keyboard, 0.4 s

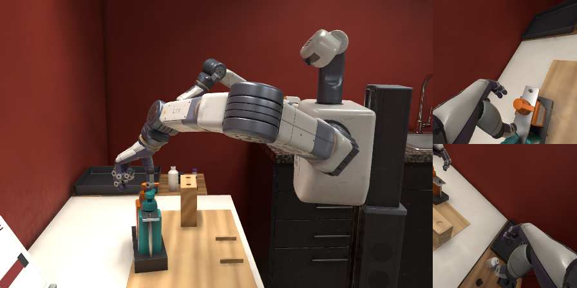R -105 229 1481, 0 100 0, -97 0 -25, 52, tips 15 13 125, 24 80 126, 7 80 125, -10 40 66, -22 39 59. L -206 334 1016, 1 100 -1, 90 -1 -44, 67, tips 13 -8 124, 24 -90 125, 6 -90 125, -10 -40 66, -22 -39 60. Base. Camera 1317, 0 20 98, 100 -2 0

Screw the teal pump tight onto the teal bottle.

R> x1 L> d9 r10 s2 q1 z3 thumb 1 3 0
